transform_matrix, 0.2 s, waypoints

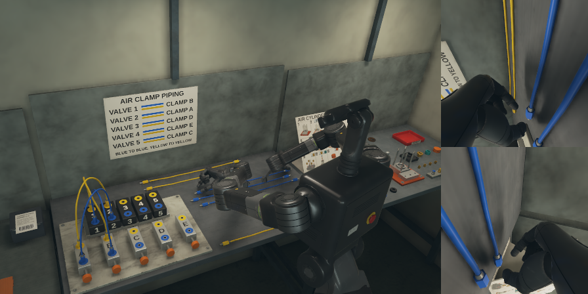R 515 -363 35, -19 -81 -56, 97 -23 1, 13, tips 15 28 124, 15 67 125, 6 44 74, -10 40 66, -21 39 60. L 621 104 33, 18 81 -56, -98 21 -1, 12, tips 15 -27 124, 15 -66 126, 7 -43 74, -10 -40 66, -22 -39 59. Base. Camera -501 959 1110, 65 -56 -52, -62 -78 5
right matrix: 0.140 0.972 -0.187 0.515 0.540 -0.233 -0.809 -0.363 -0.830 0.012 -0.558 0.035; gripper: 0.013; thumb: 0.015 0.028 0.124; index: 0.015 0.067 0.125; middle: 0.006 0.044 0.074; ring: -0.010 0.040 0.066; little: -0.021 0.039 0.060
left matrix: -0.109 -0.978 0.178 0.621 -0.551 0.209 0.808 0.104 -0.828 -0.010 -0.561 0.033; gripper: 0.012; thumb: 0.015 -0.027 0.124; index: 0.015 -0.066 0.126; middle: 0.007 -0.043 0.074; ring: -0.010 -0.040 0.066; little: -0.022 -0.039 0.059
base: 0.000 0.000 0.000

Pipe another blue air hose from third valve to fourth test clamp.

right matrix: 0.146 0.972 -0.183 0.514 0.541 -0.234 -0.808 -0.362 -0.828 0.019 -0.560 0.007; thumb: 0.016 0.028 0.124; little: -0.020 0.039 0.059
left matrix: -0.104 -0.978 0.183 0.621 -0.550 0.210 0.808 0.104 -0.829 -0.016 -0.559 0.005; gripper: 0.011; thumb: 0.015 -0.028 0.124; index: 0.016 -0.067 0.125; ring: -0.010 -0.040 0.065; little: -0.021 -0.039 0.059
